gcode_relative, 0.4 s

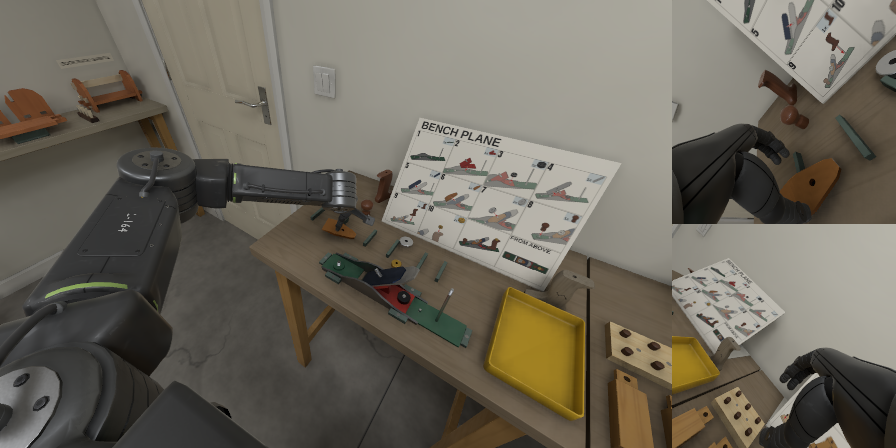R 431 -399 1041, 41 9 -91, 89 19 42, 52, tips 11 7 104, 18 72 105, 3 72 105, -8 31 50, -17 32 45. L 607 271 909, 4 25 -97, -99 -10 -6, 54, tips 13 -6 105, 20 -73 105, 5 -73 105, -8 -34 56, -18 -33 50. Base. Camera 127 38 1375, 66 35 -67, 47 -88 0

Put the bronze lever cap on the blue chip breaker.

T1 G91 G1 X0.0 Y0.0 Z0.0 A0.0 B0.0 C0.0 S51.7
T2 G91 G1 X0.3 Y6.1 Z-25.6 A0.0 B0.0 C0.0 S54.1
